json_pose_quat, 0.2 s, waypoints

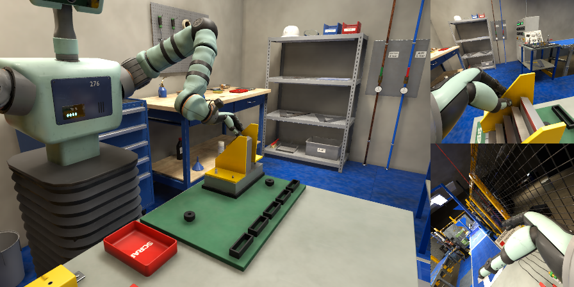R 387 -235 523, 82 57 -7, 57 -82 -2, 81, tips 13 -10 103, 18 89 104, 3 90 105. L 496 277 167, 62 24 -75, 18 -97 -16, 0, tips 12 -33 104, 18 -45 106, 4 -46 105. Base. Camera 880 -461 401, -53 80 -30, 83 55 0
{"right": {"position": [0.387, -0.235, 0.523], "rotation": [0.208, -0.702, -0.212, -0.647], "gripper": 0.081, "thumb": [0.013, -0.010, 0.103], "index": [0.018, 0.089, 0.104], "middle": [0.003, 0.090, 0.105]}, "left": {"position": [0.496, 0.277, 0.167], "rotation": [0.106, -0.933, -0.058, -0.340], "gripper": 0.000, "thumb": [0.012, -0.033, 0.104], "index": [0.018, -0.045, 0.106], "middle": [0.004, -0.046, 0.105]}, "base": [0.000, 0.000, 0.000]}

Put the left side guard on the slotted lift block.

{"right": {"rotation": [0.207, -0.702, -0.213, -0.648]}, "left": {"position": [0.495, 0.278, 0.166], "thumb": [0.014, -0.043, 0.101], "index": [0.017, -0.037, 0.103], "middle": [0.004, -0.043, 0.104]}, "base": [0.000, -0.001, 0.000]}
